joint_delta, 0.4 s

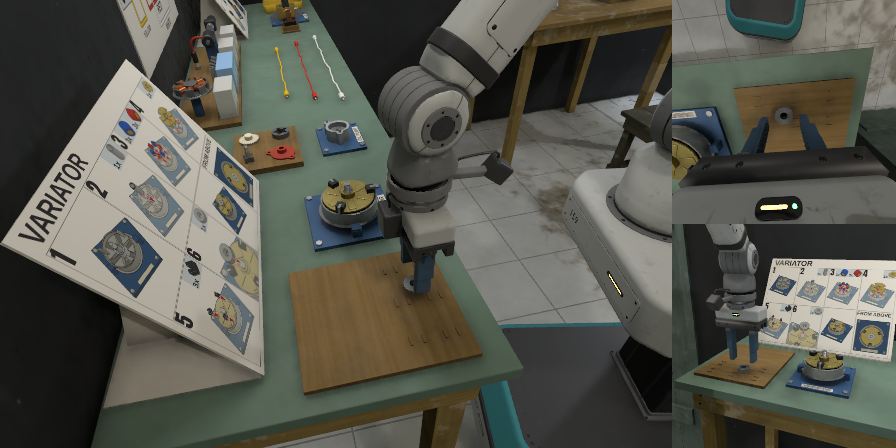R joints -21 20 117 0 43 8, 478 162 43, -1 0 -100, -22 97 0, 44. Torso joints 435. Camera 531 534 451, 9 -75 -66, -100 -4 -9

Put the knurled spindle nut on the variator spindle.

R500511504500486499500
